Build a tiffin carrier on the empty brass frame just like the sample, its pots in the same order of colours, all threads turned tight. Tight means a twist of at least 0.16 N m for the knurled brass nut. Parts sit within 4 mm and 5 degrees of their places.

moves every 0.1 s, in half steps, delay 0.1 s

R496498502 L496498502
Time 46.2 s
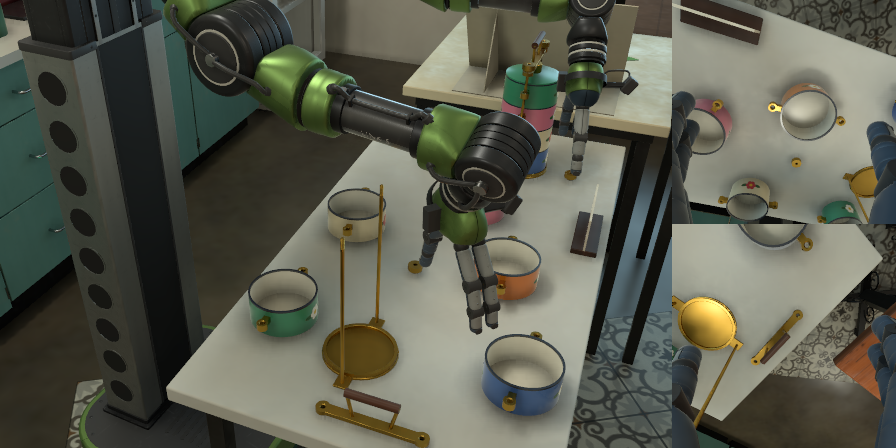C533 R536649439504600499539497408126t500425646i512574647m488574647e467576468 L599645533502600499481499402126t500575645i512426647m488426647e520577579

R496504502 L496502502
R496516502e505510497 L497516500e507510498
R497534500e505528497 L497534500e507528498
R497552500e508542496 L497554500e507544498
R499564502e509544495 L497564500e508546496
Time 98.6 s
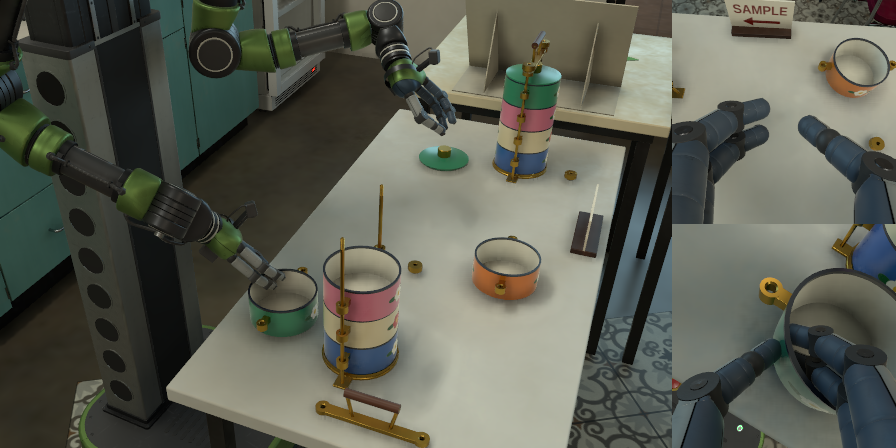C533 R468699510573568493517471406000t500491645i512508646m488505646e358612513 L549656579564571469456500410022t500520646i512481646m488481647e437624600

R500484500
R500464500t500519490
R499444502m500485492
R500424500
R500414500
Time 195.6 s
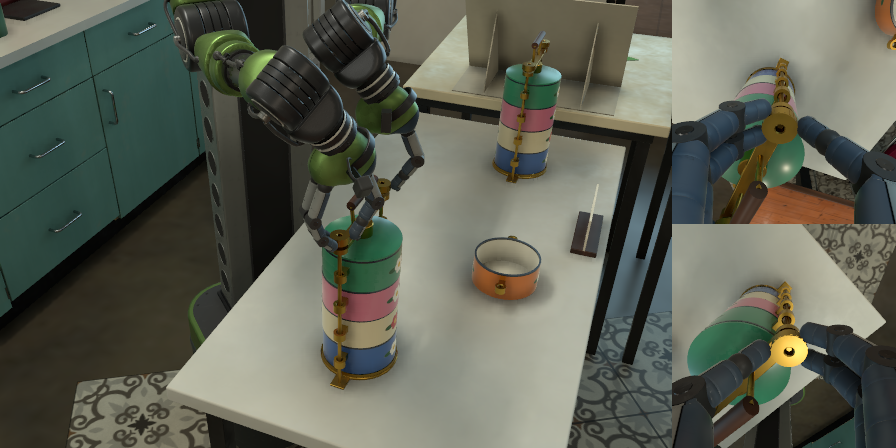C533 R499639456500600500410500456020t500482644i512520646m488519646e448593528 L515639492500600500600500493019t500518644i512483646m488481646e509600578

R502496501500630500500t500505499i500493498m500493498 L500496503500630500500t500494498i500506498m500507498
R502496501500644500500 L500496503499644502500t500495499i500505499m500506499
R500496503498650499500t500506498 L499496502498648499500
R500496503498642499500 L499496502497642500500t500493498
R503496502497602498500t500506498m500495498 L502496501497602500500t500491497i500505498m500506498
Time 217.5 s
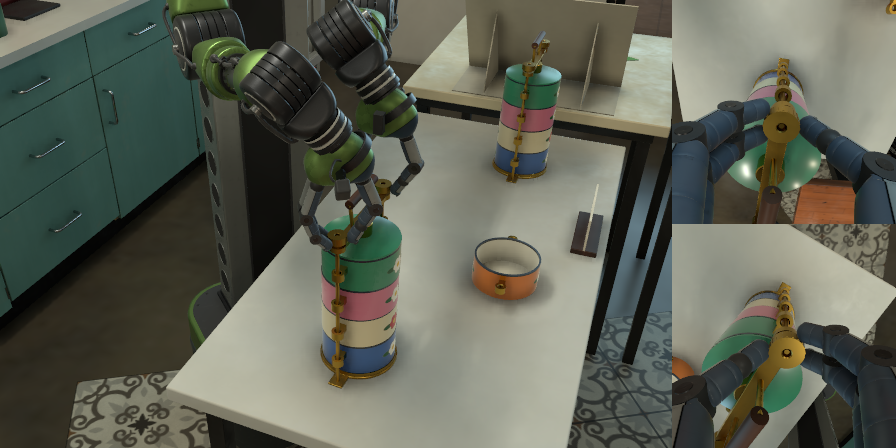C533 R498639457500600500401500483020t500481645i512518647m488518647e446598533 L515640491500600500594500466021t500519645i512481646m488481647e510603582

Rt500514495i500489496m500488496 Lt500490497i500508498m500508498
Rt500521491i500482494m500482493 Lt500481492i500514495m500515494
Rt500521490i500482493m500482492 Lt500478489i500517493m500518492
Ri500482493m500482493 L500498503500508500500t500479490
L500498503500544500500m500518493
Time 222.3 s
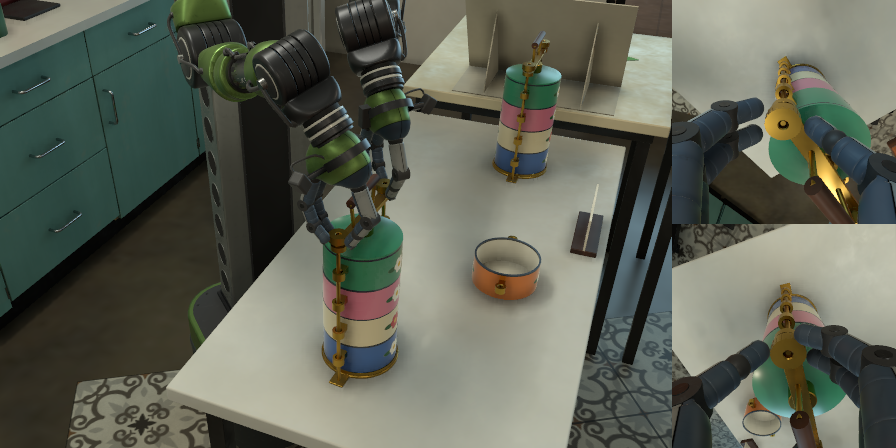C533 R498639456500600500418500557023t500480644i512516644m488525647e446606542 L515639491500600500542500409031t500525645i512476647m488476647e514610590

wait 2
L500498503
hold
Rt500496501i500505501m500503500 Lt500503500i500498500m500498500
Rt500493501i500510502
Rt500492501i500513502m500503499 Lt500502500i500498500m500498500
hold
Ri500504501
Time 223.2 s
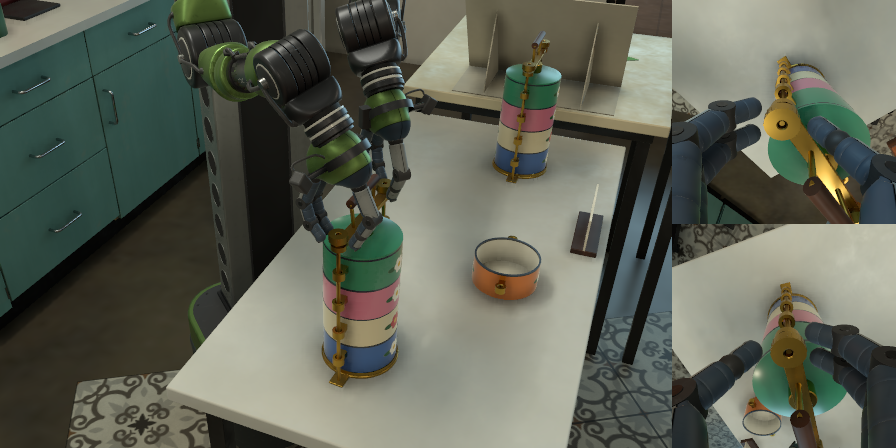C533 R498639457500600500418500557036t500473645i512526646m488528647e446606542 L515639491500600500542500409036t500527645i512475647m488475647e514610590

Rt500498501
L500498503
R500494503 L500492503
R499486504 L502486504
R498474506 L504472508
R495460509497500498500t500496500i500504500m500504500 L508458516497500500500t500504500i500496500m500496500
R489444517492498494500t500490500i500510500m500510500 L511440534492500501500t500512500i500488500m500488500
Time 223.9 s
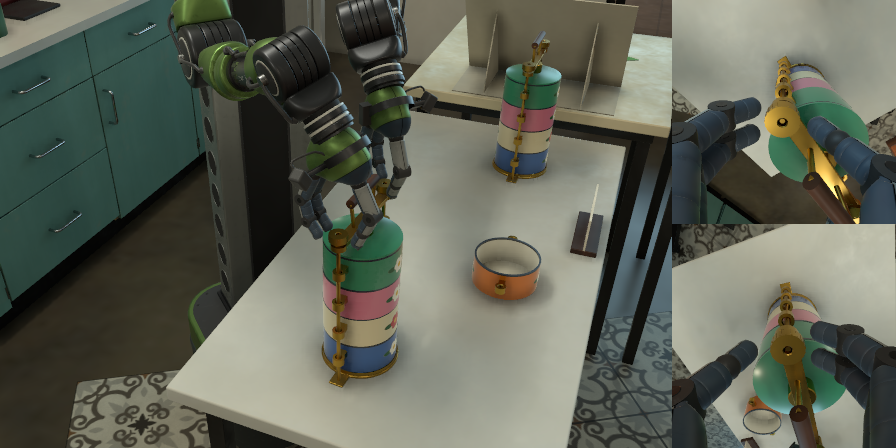C533 R498638457500600500418500557040t500471646i512528647m488528646e446606541 L515638492500600500542500409036t500527645i512474647m488474647e514609590

R481430528487498490500 L517426554488500503500
R468418544481496485500 L518416580482500504500
R457412555476496482500 L518414603475500503500m500496500
R447412565470498479500i500501500 L515418621468500503500
R440416570468500480500 L509422629462500500500
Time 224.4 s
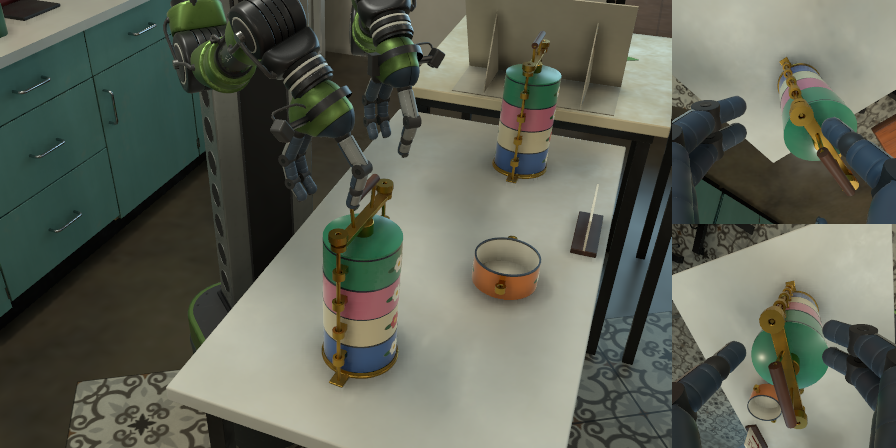C533 R493623462509599490417513555059t500461646i512538647m488538646e441611547 L518623503498599490542491410059t500539645i512463647m488463647e516615598

R440426567467504484500 L505432621460500499500
R446440559470504487500 L500442604463500499500
R458456544476504492500 L499458576470500499500
R471472531482504494500 L499472550478500498500
R485484516 L500484526
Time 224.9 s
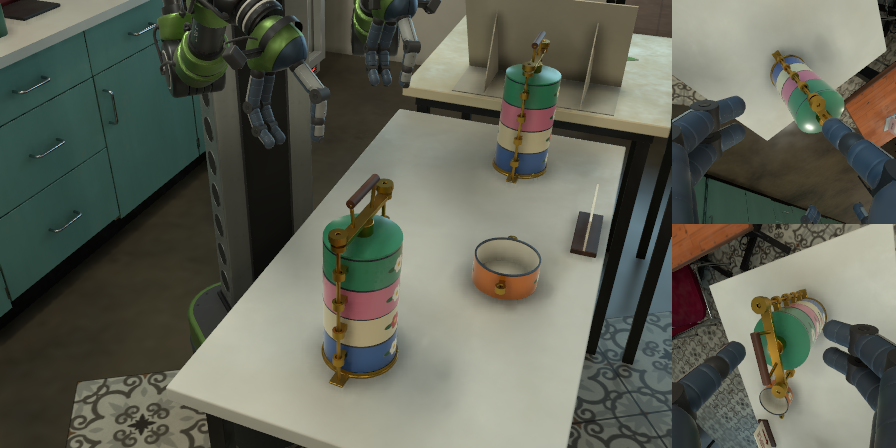C533 R482608474520592467421535551060t500461646i512538647m488538646e432619562 L519609525498593463542467416059t500539645i512463647m488462647e517624622

R492494507
L501496506497500500500
hold
R499498504
hold
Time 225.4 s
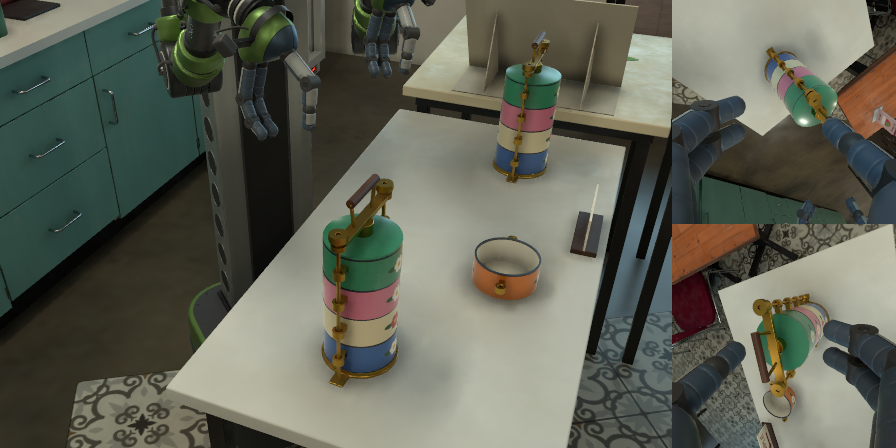C533 R480607476521591463422538550060t500461646i512538647m488538646e431621565 L519607528499591458542462418059t500539645i512463647m488462647e517625627

hold
L499500502
hold
hold
hold
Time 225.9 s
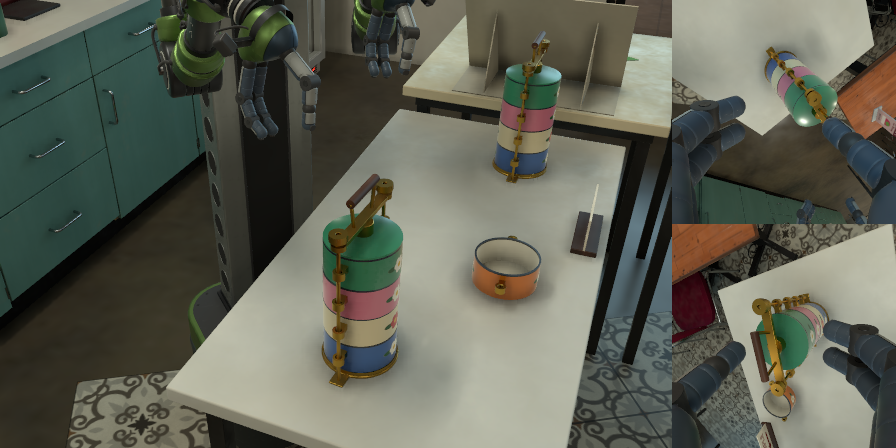C533 R480607476521591463422538550060t500461646i512538647m488538646e431621565 L519607528499591458542462418059t500539645i512463647m488462647e517625627

hold
hold
hold
hold
hold
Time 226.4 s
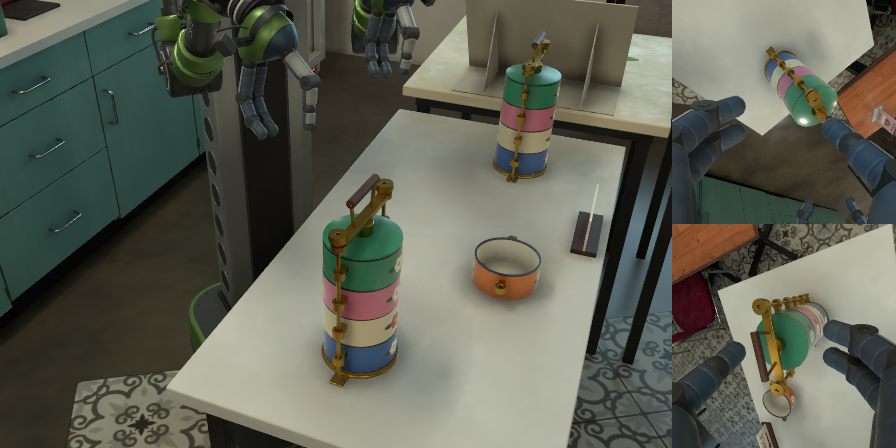C533 R480607476521591463422538550060t500461646i512538647m488538646e431621565 L519607528499591458542462418059t500539645i512463647m488462647e517625627

hold
hold
hold
hold
hold
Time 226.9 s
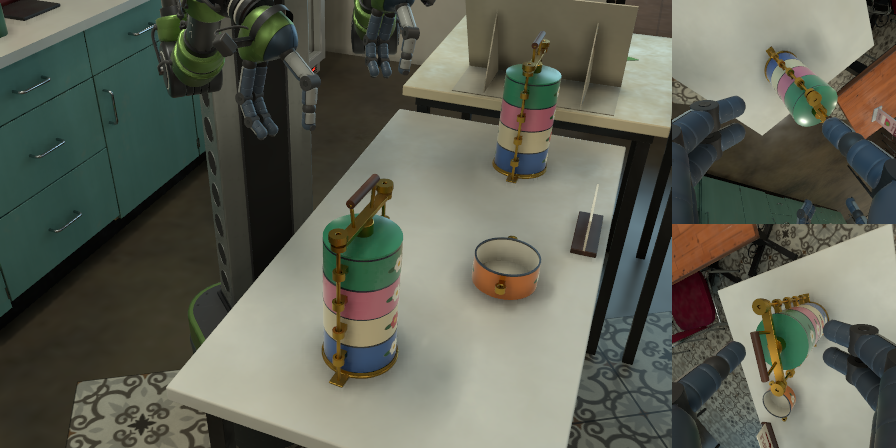C533 R480607476521591463422538550060t500461646i512538647m488538646e431621565 L519607528499591458542462418059t500539645i512463647m488462647e517625627

done
